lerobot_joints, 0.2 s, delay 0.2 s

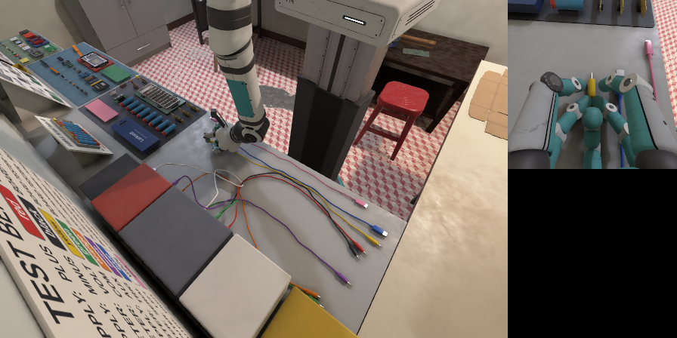R joints -3 84 109 71 -51 160, 405 -163 14, 15 -73 -67, -69 41 -60, 22, tips 0 -29 147, 26 -9 146, 4 6 146, 12 -17 93, -8 -3 146. Torso joints 940. Base. Camera 717 393 669, -40 -44 -80, -72 70 -3
{"j1.pos": -3.4, "j2.pos": 83.8, "j3.pos": 108.6, "j4.pos": 71.1, "j5.pos": -50.8, "j6.pos": 160.0, "grip.pos": 14, "thumb_x.pos": 0.0, "thumb_y.pos": -28.7, "thumb_z.pos": 146.7, "index_x.pos": 26.4, "index_y.pos": -9.2, "index_z.pos": 146.2, "middle_x.pos": 4.0, "middle_y.pos": 6.0, "middle_z.pos": 146.0, "ring_x.pos": 12.4, "ring_y.pos": -17.3, "ring_z.pos": 93.0, "little_x.pos": -8.1, "little_y.pos": -2.7, "little_z.pos": 145.9, "t1.pos": 940.0, "forward.pos": 0.0, "left.pos": 0.0, "turn_left.pos": 0.0}

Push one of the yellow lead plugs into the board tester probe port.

{"j1.pos": -3.4, "j2.pos": 83.4, "j3.pos": 109.1, "j4.pos": 71.0, "j5.pos": -50.6, "j6.pos": 160.0, "grip.pos": 13, "thumb_x.pos": 0.0, "thumb_y.pos": -28.8, "thumb_z.pos": 146.7, "index_x.pos": 26.6, "index_y.pos": -9.1, "index_z.pos": 146.4, "middle_x.pos": -0.7, "middle_y.pos": 5.4, "middle_z.pos": 144.5, "ring_x.pos": 12.3, "ring_y.pos": -17.3, "ring_z.pos": 93.2, "little_x.pos": -6.9, "little_y.pos": 3.0, "little_z.pos": 144.5, "t1.pos": 939.8, "forward.pos": 0.1, "left.pos": 0.0, "turn_left.pos": 0.0}
